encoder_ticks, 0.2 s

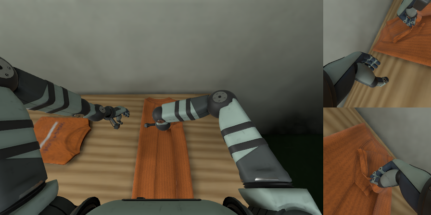R joints 94 0 61 91 70 33 14, 502 -15 43, -1 -1 -100, 98 -20 -1, 0, tips 12 33 105, 18 40 105, 3 41 106, -11 38 103. L joints 133 20 -1 118 -12 14 -43, 491 210 120, -1 -1 -100, -91 42 0, 40, tips 13 -13 104, 18 -66 105, 3 -66 105, -10 -66 102. Torso joints 763. Base. Head 0 52. Camera 130 1 689, 61 0 -79, 0 -100 0
3112,2053,2740,3083,2843,2420,2213,0,12,33,105,18,40,105,3,41,106,-11,38,103,3565,2272,2042,3389,1909,2205,1558,40,13,-13,104,18,-66,105,3,-66,105,-10,-66,102,763,0,0,2048,2047,2639

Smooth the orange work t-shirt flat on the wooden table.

3113,2050,2742,3096,2855,2423,2230,0,19,74,78,14,16,90,5,27,97,-11,38,103,3565,2272,2042,3389,1909,2205,1558,41,13,-12,104,18,-66,105,3,-65,105,-10,-66,102,763,0,0,2048,2049,2639
